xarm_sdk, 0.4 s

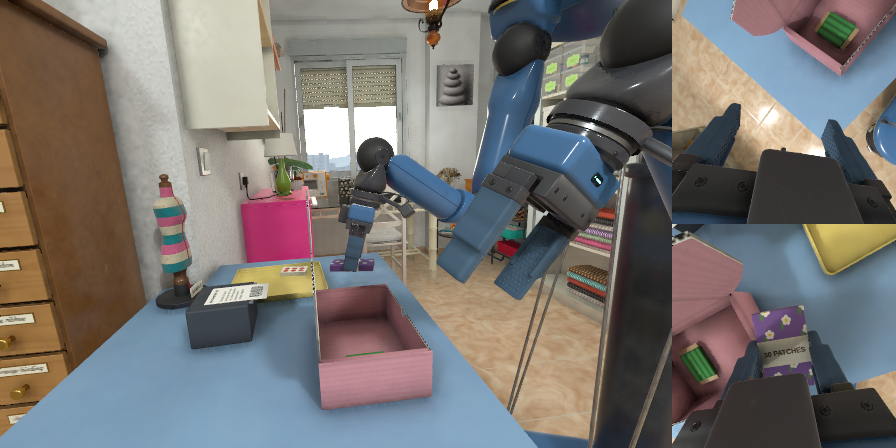R 504 -205 112, 25 -3 -97, -43 -90 -8, 52. L 498 174 215, 49 -21 -85, -86 -28 -43, 94. Base. Camera 702 398 325, -26 -94 -20, -96 28 -6
right.set_servo_cartesian([503.9, -204.5, 112.1, -175.1, -14.0, -27.0])
right.set_gripper_position(472)
left.set_servo_cartesian([497.7, 174.4, 215.3, -153.3, -18.5, -80.9])
left.set_gripper_position(850)
base.move(0.0, 0.0, 0.0)

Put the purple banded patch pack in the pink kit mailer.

right.set_servo_cartesian([531.5, -108.7, 97.4, -179.1, -15.0, -11.9])
right.set_gripper_position(359)
left.set_servo_cartesian([497.9, 174.4, 215.2, -153.3, -18.5, -80.9])
base.move(0.1, 0.0, 0.0)
